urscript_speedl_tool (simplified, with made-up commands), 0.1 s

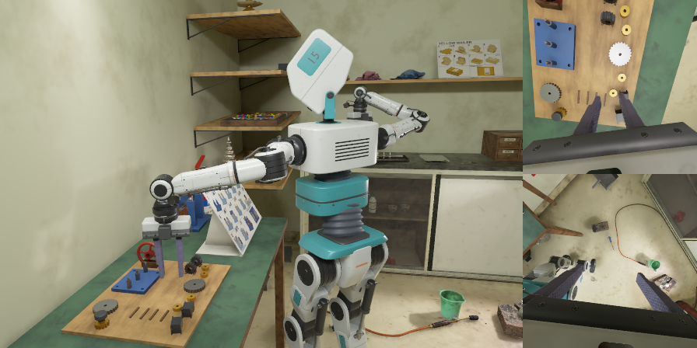R 484 321 1853, 0 100 0, 86 0 51, 128. L -273 531 972, 1 100 1, 100 -1 8, 42. Base. Camera 659, -1 24 97, 100 2 0

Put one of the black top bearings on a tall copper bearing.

right: speedl(in_tool([0.000, 0.000, 0.000, 0.00, 0.00, 0.00]), a=5)
right: rq_move(0)
left: speedl(in_tool([-0.253, 0.051, 0.071, 0.02, 0.00, -0.12]), a=5)
left: rq_move(170)
set_base([0.000, 0.000, 0.00])
